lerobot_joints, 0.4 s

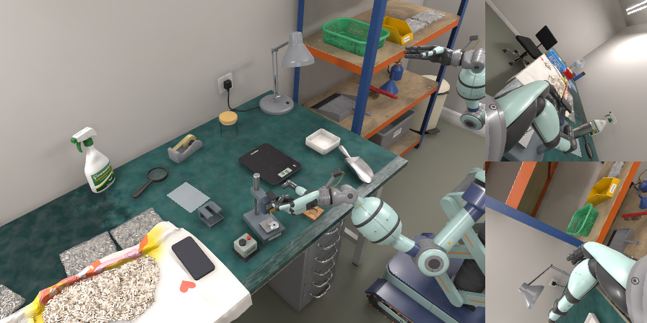R joints 48 14 -18 134 16 -90 125, 555 -89 376, 61 79 4, 77 -58 -26, 96, tips 15 -12 123, 21 106 124, 4 106 125, -13 107 122. L joints 4 39 32 104 -7 -51 130, 519 701 186, 97 23 -5, 23 -97 12, 26, tips 16 -18 106, 16 -75 107, 6 -44 74, -10 -40 66. Torso joints 259. Camera -94 1339 1072, 58 -48 -65, -66 -75 -4
{"right_j1.pos": 47.7, "right_j2.pos": 14.0, "right_j3.pos": -17.8, "right_j4.pos": 134.2, "right_j5.pos": 16.0, "right_j6.pos": -89.8, "right_j7.pos": 124.7, "right_grip.pos": 100, "right_thumb_x.pos": 14.9, "right_thumb_y.pos": -12.0, "right_thumb_z.pos": 123.1, "right_index_x.pos": 21.1, "right_index_y.pos": 105.6, "right_index_z.pos": 124.2, "right_middle_x.pos": 3.9, "right_middle_y.pos": 106.3, "right_middle_z.pos": 125.3, "right_ring_x.pos": -12.5, "right_ring_y.pos": 106.7, "right_ring_z.pos": 121.6, "left_j1.pos": 3.8, "left_j2.pos": 38.6, "left_j3.pos": 31.5, "left_j4.pos": 104.4, "left_j5.pos": -7.1, "left_j6.pos": -51.1, "left_j7.pos": 129.7, "left_grip.pos": 27, "left_thumb_x.pos": 15.8, "left_thumb_y.pos": -18.3, "left_thumb_z.pos": 106.2, "left_index_x.pos": 16.4, "left_index_y.pos": -75.1, "left_index_z.pos": 106.7, "left_middle_x.pos": 6.2, "left_middle_y.pos": -43.6, "left_middle_z.pos": 73.9, "left_ring_x.pos": -10.2, "left_ring_y.pos": -39.8, "left_ring_z.pos": 66.4, "t1.pos": 259.2}

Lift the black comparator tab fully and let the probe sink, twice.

{"right_j1.pos": 47.8, "right_j2.pos": 14.0, "right_j3.pos": -17.8, "right_j4.pos": 134.3, "right_j5.pos": 15.9, "right_j6.pos": -89.8, "right_j7.pos": 124.7, "right_grip.pos": 100, "right_thumb_x.pos": 14.9, "right_thumb_y.pos": -12.0, "right_thumb_z.pos": 123.1, "right_index_x.pos": 21.1, "right_index_y.pos": 105.6, "right_index_z.pos": 124.3, "right_middle_x.pos": 3.9, "right_middle_y.pos": 106.3, "right_middle_z.pos": 125.3, "right_ring_x.pos": -12.6, "right_ring_y.pos": 106.7, "right_ring_z.pos": 121.6, "left_j1.pos": 0.9, "left_j2.pos": 37.9, "left_j3.pos": 32.7, "left_j4.pos": 105.0, "left_j5.pos": -7.0, "left_j6.pos": -50.1, "left_j7.pos": 129.7, "left_grip.pos": 25, "left_thumb_x.pos": 16.4, "left_thumb_y.pos": -17.6, "left_thumb_z.pos": 106.2, "left_index_x.pos": 18.0, "left_index_y.pos": -70.5, "left_index_z.pos": 105.8, "left_middle_x.pos": 6.2, "left_middle_y.pos": -43.7, "left_middle_z.pos": 74.0, "left_ring_x.pos": -10.3, "left_ring_y.pos": -39.8, "left_ring_z.pos": 65.6, "t1.pos": 259.3}
